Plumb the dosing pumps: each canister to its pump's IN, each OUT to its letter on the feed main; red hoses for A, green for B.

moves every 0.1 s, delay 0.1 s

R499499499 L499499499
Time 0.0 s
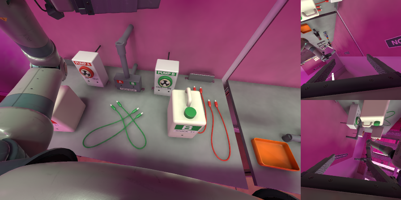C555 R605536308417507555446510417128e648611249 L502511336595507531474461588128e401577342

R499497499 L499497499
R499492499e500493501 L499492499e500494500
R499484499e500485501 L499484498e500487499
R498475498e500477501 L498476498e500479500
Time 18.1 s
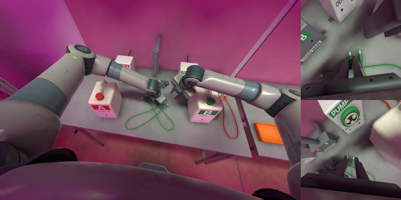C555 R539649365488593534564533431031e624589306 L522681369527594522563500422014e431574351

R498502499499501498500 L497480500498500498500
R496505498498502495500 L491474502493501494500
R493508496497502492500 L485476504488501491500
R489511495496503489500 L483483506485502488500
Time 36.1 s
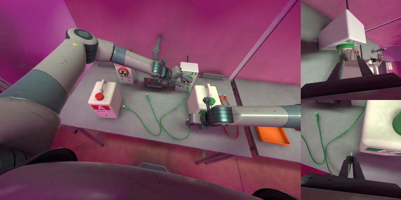C555 R560665322481594528598521496014e649577285 L563640383579559516561421494050e437561353

R520502488501500515500 L514460472499501518500
R518501491501500512500 L515469472499501516500
R516500493501501511500 L515475476500500513500e562431475
R518500493501501512500 L518477474500500514500e539467484
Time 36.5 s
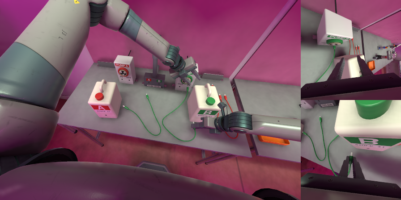C555 R567667318465589529592538496014e659573266 L568626374565574514575435494050e456526351

R521500493501501514500 L523479466499501516500e531489489
R522499495501501514500 L527483461498502517500
R522499496501501513500 L527489464498502516500
R516499498501501509500 L520494474498501511500
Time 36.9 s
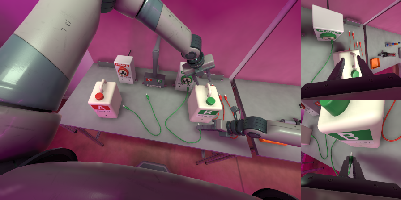C555 R575667316451582530585553495014e665568252 L577619364550585513586450494050e471515345

R508499500
L501499496
R497498500500500499500
hold
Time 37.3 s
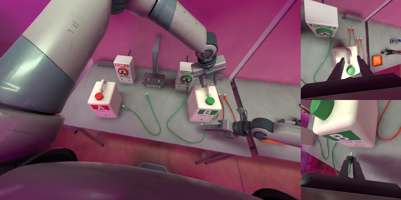C555 R578667317446578531581558494014e665565249 L581619359544589512590457494050e478515343

hold
hold
hold
hold
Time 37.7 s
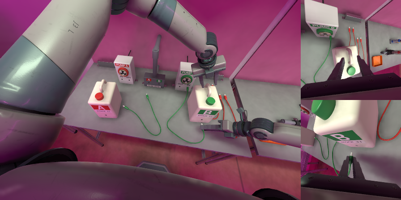C555 R578667316447579531582557495014e666565249 L581619359544589512590456494050e478515343

hold
R497499499 L498499500
hold
hold
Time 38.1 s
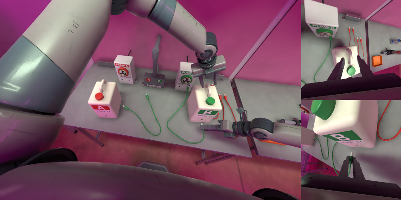C555 R578667316447579531582557494014e666565248 L581619359544589512590456494050e478515343

hold
R501501502 L504509500
R504503505 L509520502
R507504508 L511525502e514529504
R507504508 L510523503501500500495e510531505
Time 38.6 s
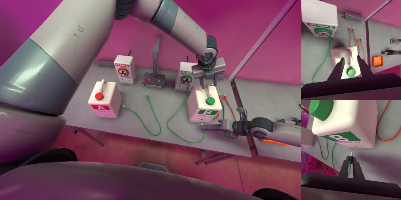C555 R579668318447579531582557495014e666565249 L583623360544589512590456494050e480518343

R505505507e498497511 L506515502e506524504
R501505505 L502508500
R499503503
hold
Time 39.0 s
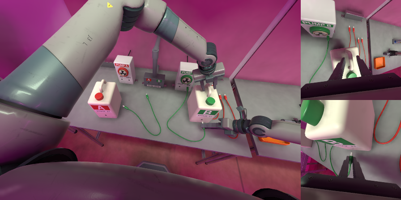C555 R581670320447579531582557494014e665564252 L586629361544589512590457494045e482526344

hold
L500499499500500500460
L499499499500500500460
L499499499500500500460
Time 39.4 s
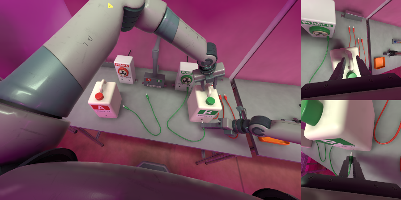C555 R581670321447579531582557495014e665564253 L586629361544589512590457494027e482526344

L499498498500500500484
L499499498
L499502498
L499505498
L499507498
L499508498
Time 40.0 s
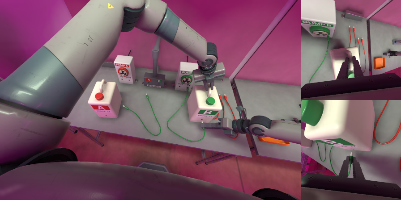C555 R581670321447579531582557495014e665564253 L586629361544589512590457494016e483527344

hold
hold
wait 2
R500499500
hold
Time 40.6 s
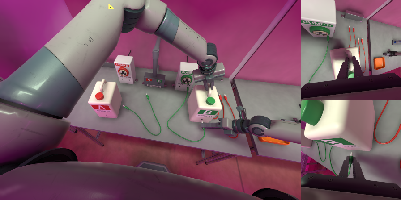C555 R581670321447579531582557495014e665565253 L586629361544589512590456495016e483527345

hold
hold
R500499505
R500499510
R500500511
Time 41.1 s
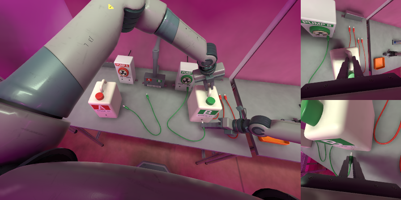C555 R582670321447579531582557494014e665564254 L586629361544589513590456495016e483527345

R500500508
R500500506
R500500506501500500500
R500500510501501500500 L499509497
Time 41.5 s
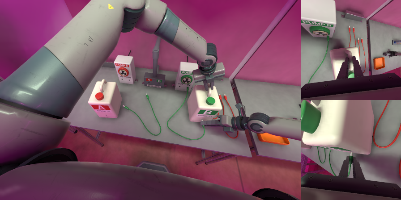C555 R582670325447579531582557495014e665564256 L586629361544589513590456495016e483527345

R501499515502502500500 L498509495e499512503
R502499521 L498509490e498511503
R502499524503502499500 L498509486e498511503
R502499523 L498509485
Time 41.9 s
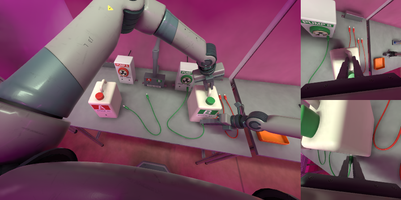C555 R582670327446578531581558494014e664564259 L586629362544589513590456495016e482528346

R502499521503502499500e498504506 L498509486
R502499510e499508498 L499509491
R501499503502501500500e501506494 L499509496
R500499499501501500500e502503493 L499508497
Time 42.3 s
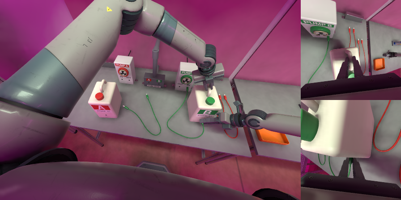C555 R582670328447579531582557495014e664565259 L586629362544588515590456495016e481529346

R500499496
hold
hold
hold
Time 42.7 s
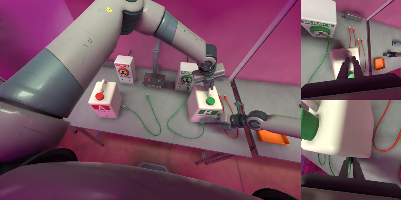C555 R582670328447578532582558495014e664566257 L586629361544589514590456495016e482529346

Le496519505
L499508498e490532509
Le487542511
Le485548511
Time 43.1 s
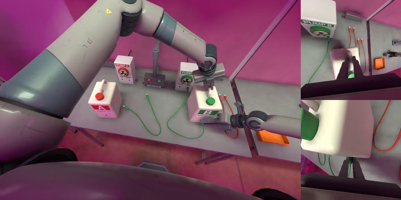C555 R582671328447578532582558495014e664566257 L586629361544589514590456495016e480532347

Le486551509
Le488551507
Le489553504
Le491550502
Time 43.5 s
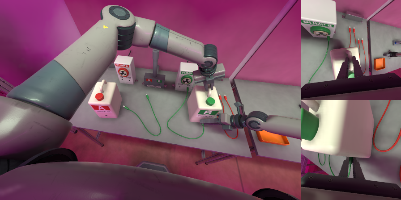C555 R582670327447578532582558495014e664566256 L586629361544589514590457495016e475545349

L499508498e494540500
hold
hold
hold
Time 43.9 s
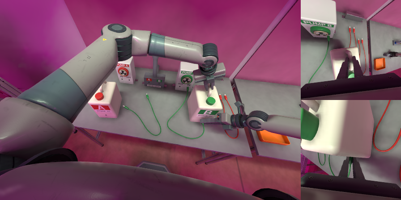C555 R582670328447578532582558495014e664566256 L586629361543589514590457495016e473556350

hold
R500499496500500500540 L499513497498503500515
R501498495500500500540 L498514496497504500500
R504492493500500500540 L493498495498503499500
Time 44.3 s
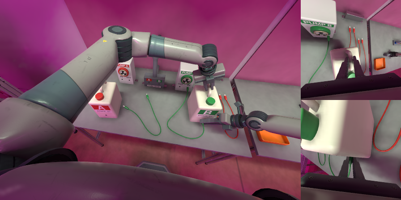C555 R582670328447578532581558495016e664566257 L586631361543589513590457495031e473558350

R504485492500500499522 L484485494499501500500
R492482489500500497500e502499490 L467480493500497501500
R476482486500499494500e500506496 L451481495501492502500
R458485487500498492500 L436491495501488504500
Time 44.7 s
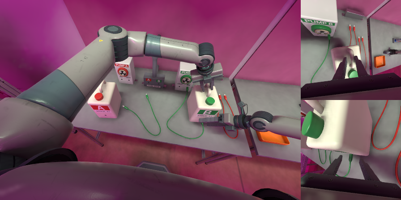C555 R582667325447579532582557495070e664564252 L581628359544589511590457494031e466556351

R446489491500498491500 L428500496501486506500
R439493497500498490500 L425508497501486506500e456490505
R439495503500498490500 L425514499501485507500
R440496510501498491500e466526565 L425519499500485508500
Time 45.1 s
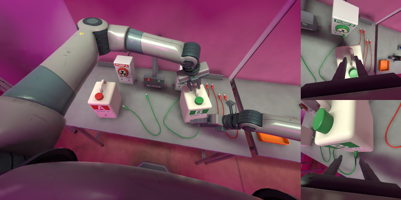C555 R566663322455584530588548497070e662571260 L561625358538590520591460507032e451552354

R441496516501498491500 L424525499499485509500
R443496525501497491500 L424528499498485509500
R441498535502495492500 L426524499499485508500
R443501544502493493500e445507567 L426519500499485507500e459504495
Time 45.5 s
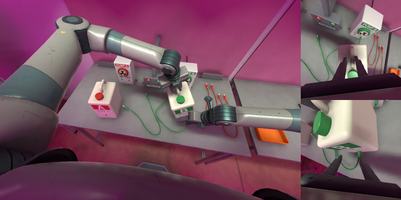C555 R547661325467590529594535498070e648580285 L536631358528592526591466523031e434552355

R445503551503491495500e445501560 L427522498498485507500e459504493
R449504560504490496500e447497552 L429526493496487507500e460507491
R451505565504489497500e448495545 L433531486494489508500e463510491
R451506570505488499500e448495540 L436534484492491508500e465512488
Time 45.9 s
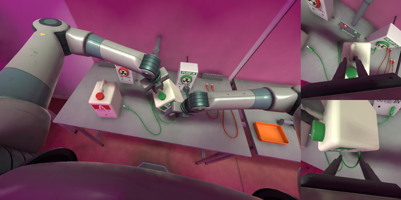C555 R533660337479594525598521502072e629579308 L511633362517592535584468543031e418553353

R450509572505486500500e448496535 L440533490493491508500e465511488
R453510574505487500500e448496530 L441529497494490506500e463509486
R458507569505489499500 L441523501495488506500e463506484
R460499572508490498500 L446514501497487504500e464503483
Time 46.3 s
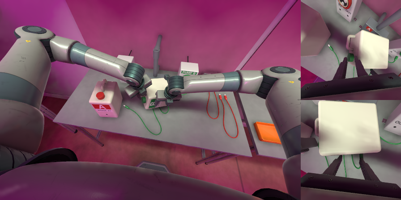C555 R518661354485597522598512513070e608575323 L486645358503595531580479557030e404557347

R460501575509493497500 L448520498496487505500e468507484
R504502501500500500500 L508498504500502500500e503500502
L527491506e515496508
hold
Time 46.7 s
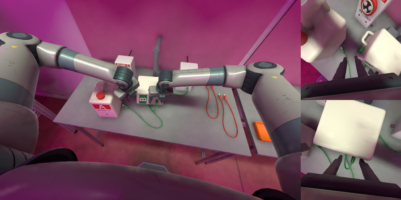C554 R511662361487597518598510515069e599574328 L472649359495596529572483567031e395558344

hold
hold
R502488498 L509486502
R502474493 L507476502
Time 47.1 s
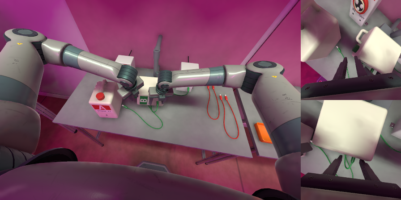C555 R512663358489598517598508516070e599574326 L477647357496596529575483564029e399557344

R500462488501499500500 L498461506503503498500
R495458486502501498500e495473507 L485452507503505499500e473468488
R486461489503502496500e482473511 L467455505503507501500e459468478
R479465494504503495500 L455459505502509502500e454470471
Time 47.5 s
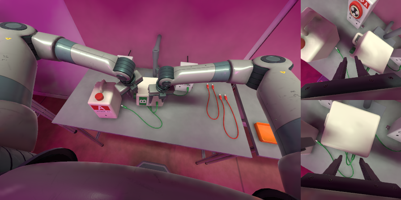C555 R510652354488598519598509517070e599567326 L475636358498595530577482561031e394550341

R475471502503504494500 L449464506502510503500
R474475509503504494500 L447466505502510503500
R475480515503504494500 L447467502503510503500
R476483519504504494500 L448467499504510503500
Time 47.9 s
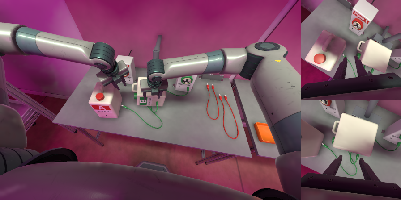C555 R503641354496597523599501512070e589559331 L459623360499594533584483551031e377541329

R476486521504504494500 L448468495504510503500
R476487522504504494500 L448469492505510502500
R475489523504503494500 L448469488505510502500
R476490524504503494500 L449470485506510502500
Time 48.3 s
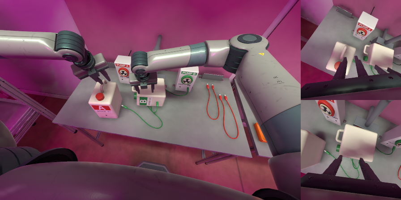C555 R494636362505596527599493507070e574555334 L439612359501593538590483539031e358540309

R479492521503503495500 L457474482507508503500
R484493517503502496500 L467480481506506503500
R491495510502501497500 L482487486504503502500
hold
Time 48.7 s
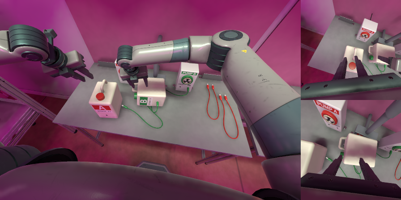C555 R486633370512595530599486504070e561553335 L424603354504589544594482528031e346544286

R501499501 L499497498501500501500
hold
hold
hold
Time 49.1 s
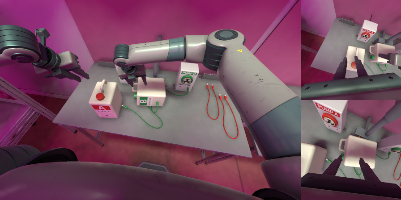C555 R485633371514594531599485503070e558553335 L421601352503589546595483527031e344545283

L501499498
R501499498
R502499497
hold
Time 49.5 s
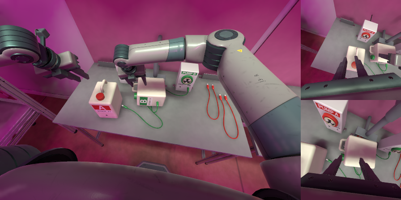C555 R485633371514594531599484503070e558553335 L421601352503589546595483527031e344545283

hold
hold
hold
B501503500
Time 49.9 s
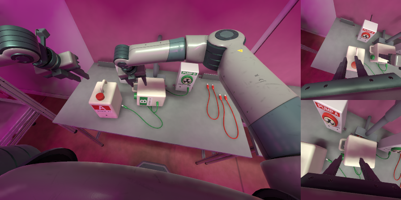C555 R485633371514594531599485503070e558553335 L421601352503589546595483527031e344545283

L501499499 B505513500
B511527501
B516538501
B517540501
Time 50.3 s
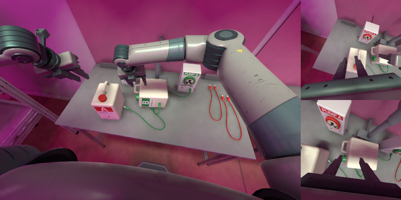C555 R483632372513594532599485503070e557553335 L420601353502589546595483527031e343545283

B514534501
B509522501
R508495494
hold
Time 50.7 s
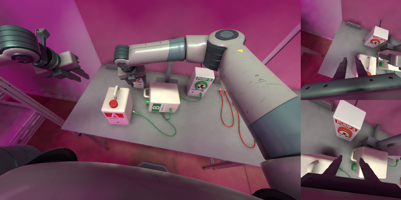C555 R486633370515594531599484503070e562553332 L423602352504589546595482527031e348545281

hold
hold
R494502502500500500500
hold
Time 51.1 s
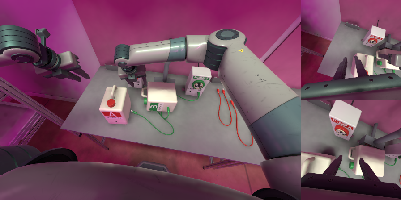C555 R484632371513594531599485503070e557553336 L421601353503589546595483527031e343545284

hold
hold
hold
hold
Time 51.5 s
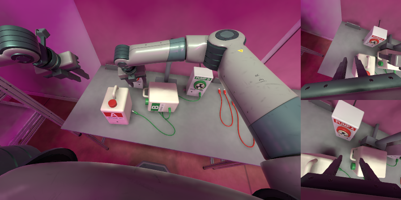C555 R485633371513594532599485503070e559553335 L422602352503589546595483527031e345545283

hold
hold
R502510500500501500460
R505522502499501499500
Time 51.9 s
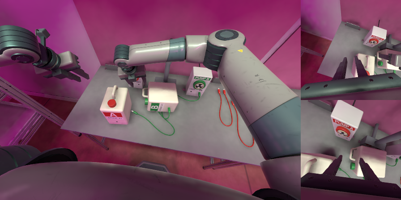C555 R485633371513594532599485503067e558553335 L421602352503589546595483527031e344545283

R508532503499502499500
R508535504499502499500
R507534506
R506532507
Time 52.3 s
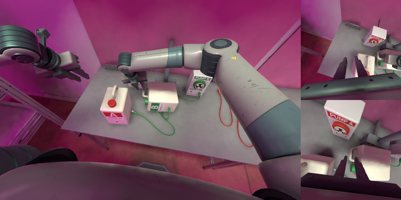C555 R487644373515594530599484501030e558560334 L421601352503589546595483527031e344545283

R505526506e496515498
R504519505
R503511502
R502505501
